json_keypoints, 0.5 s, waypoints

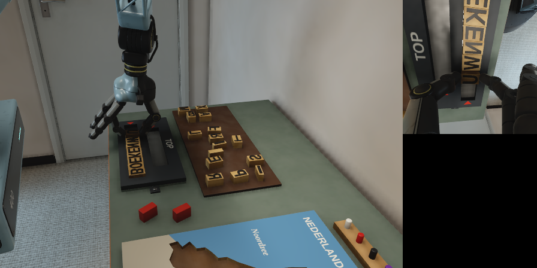R 429 386 37, -12 3 -99, -99 12 12, 36, tips 0 -30 175, 30 111 168, 0 29 178, -30 109 169. Camera 285 -516 536, 32 81 -50, 93 -37 1
{"arm": {"points": [443.6, 382.1, 156.2, 456.7, 382.2, 33.7, 401.2, 388.9, 40.7], "thumb": [0.0, -30.3, 175.4], "index": [30.3, 111.4, 167.9], "middle": [0.0, 29.3, 177.6], "ring": [-30.3, 109.2, 169.1]}}

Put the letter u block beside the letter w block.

{"arm": {"points": [426.1, 380.2, 151.9, 445.8, 379.2, 31.7, 404.6, 384.1, 32.1], "thumb": [0.0, -27.9, 174.7], "index": [30.3, 113.9, 166.6], "middle": [0.0, 24.2, 176.0], "ring": [-30.3, 108.8, 169.3]}}
